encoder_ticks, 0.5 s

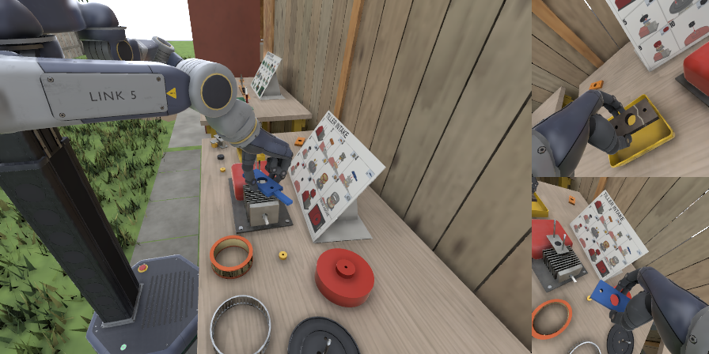R joints 80 100 -94 108 97 -47 3, 465 -289 320, 0 0 -100, 91 42 0, 35, tips 15 22 124, 23 71 126, 6 72 125, -10 43 56, -22 42 51. L joints 67 82 -123 85 50 -26 49, 521 365 109, 0 0 -100, -100 -2 0, 39, tips 15 -20 124, 24 -74 125, 6 -74 125, -10 -43 56, -22 -42 51. Torso joints 633. Base. Camera 380 -688 606, 18 81 -56, 98 -21 1
2962,3180,983,3278,3147,1517,2077,35,15,22,124,23,71,126,6,72,125,-10,43,56,-22,42,51,2815,2976,650,3016,2620,1755,2607,39,15,-20,124,24,-74,125,6,-74,125,-10,-43,56,-22,-42,51,633,0,0,2048

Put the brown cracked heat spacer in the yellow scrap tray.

2963,3182,986,3278,3149,1515,2077,20,16,43,119,22,59,123,6,63,122,-10,44,56,-21,41,51,2801,2977,583,2927,2693,1854,2549,24,16,-40,120,23,-63,123,5,-63,122,-10,-43,56,-22,-42,51,632,0,0,2048
